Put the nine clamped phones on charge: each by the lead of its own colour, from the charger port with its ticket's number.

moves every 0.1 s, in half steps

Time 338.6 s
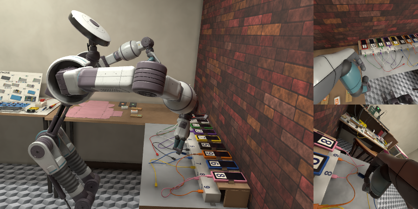C516 R541637526489599499468496406000t524549633i528566635m509555579e500535469 L496568715467581451410458491010t524463633i526420636m509446593e389563764

R540528468500484498500
R539524474500488498500
R541524480502492498500
R543522484
R545520489
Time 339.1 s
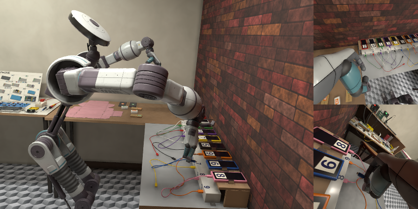C516 R552643521489599500475497403000t524549633i528566635m509555579e501538470 L496568715467581451410458491010t524463633i526420636m509446593e389563764

R544516494
R542514498
R536512500
R522506501
hold
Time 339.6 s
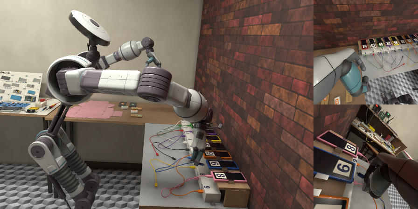C516 R561646520489599500475497403000t524549633i528566635m509555579e504541475 L496568715467580451410458491010t524463633i526420636m509446593e389563764

hold
hold
R500500498502492498500
R504500496504484498500
R504500492508478496500e485486481
